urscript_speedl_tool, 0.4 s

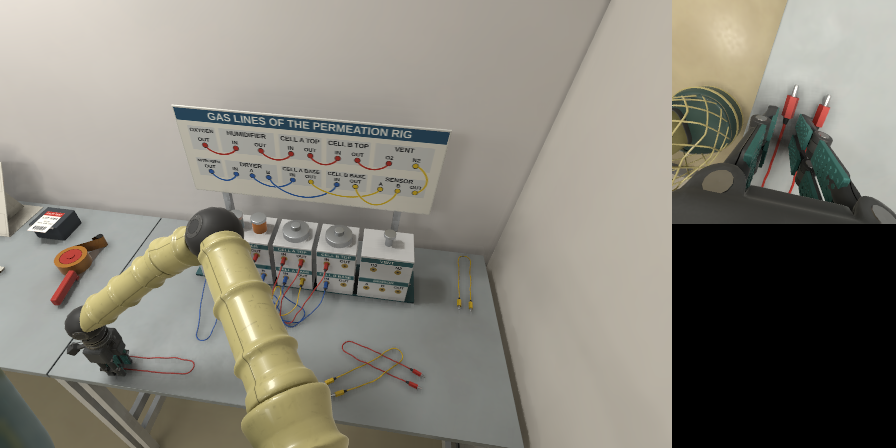R -617 1069 516, -1 100 -1, 5 1 100, 26. Camera 1945, 2 68 73, 100 -3 0

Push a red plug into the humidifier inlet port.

speedl(in_tool([0.001, -0.001, 0.022, 0.00, 0.00, -0.01]), a=5)
rq_move(197)
